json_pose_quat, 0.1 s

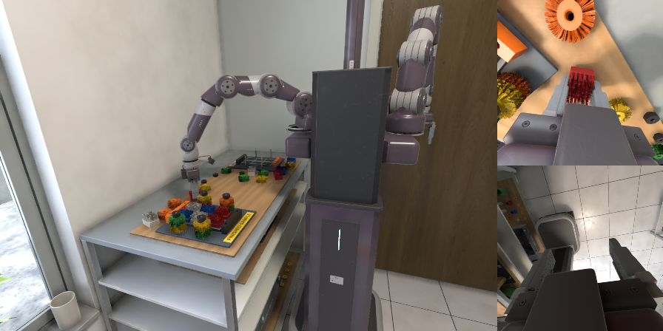R 305 -276 192, 0 0 -100, 0 -100 0, 94. L -178 598 38, 0 0 -100, 77 64 0, 38. Base. Camera -1042 -30 494, 87 37 -31, 38 -92 -5
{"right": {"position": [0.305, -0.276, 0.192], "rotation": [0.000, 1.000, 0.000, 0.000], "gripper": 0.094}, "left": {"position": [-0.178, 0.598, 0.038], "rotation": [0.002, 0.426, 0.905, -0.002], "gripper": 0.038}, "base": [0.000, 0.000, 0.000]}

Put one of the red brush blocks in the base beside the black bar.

{"left": {"position": [-0.174, 0.598, 0.070], "rotation": [0.003, 0.430, 0.903, -0.002], "gripper": 0.028}}
